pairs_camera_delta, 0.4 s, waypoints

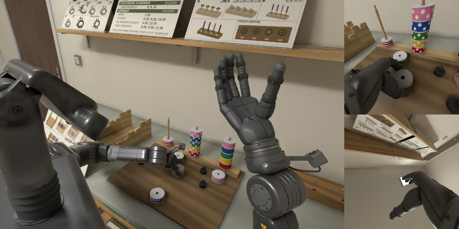R 145 -89 359, -8 -91 -42, -27 -38 88, 96, tips 15 -12 123, 21 106 124, 4 106 125, -13 107 122, -28 104 102. L 26 262 978, 44 77 45, 16 43 -89, 55, tips 15 -11 124, 24 -80 126, 6 -80 125, -10 -40 66, -21 -39 59. Base. Camera 692, 2 -90 -43

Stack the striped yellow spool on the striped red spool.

R: position x=+0 y=+0 z=+0 thumb thumb_x=+0 thumb_y=+0 thumb_z=+0 index index_x=+0 index_y=+0 index_z=+0 ring ring_x=+0 ring_y=+0 ring_z=+0 little little_x=+0 little_y=+0 little_z=+0 | L: position x=+0 y=-17 z=-7 rotation rx=+0.0 ry=-0.3 rz=-0.1 grip=-18 thumb thumb_x=+1 thumb_y=-26 thumb_z=-4 index index_x=-1 index_y=+13 index_z=-2 middle middle_x=+0 middle_y=+14 middle_z=-3 ring ring_x=+0 ring_y=+0 ring_z=-5 little little_x=+1 little_y=-1 little_z=-4
